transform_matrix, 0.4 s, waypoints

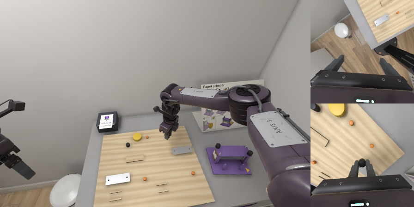R 586 -255 96, 1 0 -100, 58 -82 0, 21. L 452 271 351, 0 0 -100, -72 -70 1, 110. Base. Camera 137 -27 738, 73 -25 -64, -32 -95 0
right matrix: 0.816 0.578 0.006 0.586 0.578 -0.816 0.001 -0.255 0.006 0.003 -1.000 0.096; gripper: 0.021
left matrix: 0.699 -0.715 -0.004 0.452 -0.715 -0.699 -0.004 0.271 0.000 0.005 -1.000 0.351; gripper: 0.110
base: 0.000 0.000 0.000

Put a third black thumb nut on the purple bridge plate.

right matrix: 0.405 0.914 0.000 0.558 0.914 -0.405 0.004 -0.307 0.003 -0.001 -1.000 0.115; gripper: 0.012
left matrix: 0.701 -0.713 -0.005 0.453 -0.713 -0.701 0.000 0.271 -0.003 0.003 -1.000 0.351
base: 0.000 0.000 -0.001
